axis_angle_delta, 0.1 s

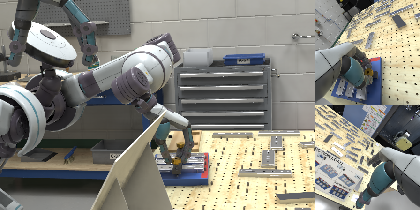R 561 -809 444, 0 0 -100, 100 0 0, 119, tips 21 -14 152, 30 130 154, 6 130 155. L 657 -233 82, 0 0 -100, -84 -54 0, 19, tips 21 -37 153, 34 -78 154, 9 -75 154. Camera 944 -1650 521, -22 96 -19, 97 22 -6

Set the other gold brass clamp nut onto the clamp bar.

right position: 0.0 0.0 0.0; rotation: 0.00 0.09 -1.00 0.1; thumb: 0.0 0.0 0.0; index: 0.0 0.0 0.0; middle: 0.0 0.0 0.0
left position: 0.1 -0.3 -0.1; rotation: 0.41 0.85 -0.32 0.1; gripper: 0.4; thumb: 0.3 -2.3 -0.7; index: -0.2 1.3 -0.4; middle: -0.1 0.8 -0.4
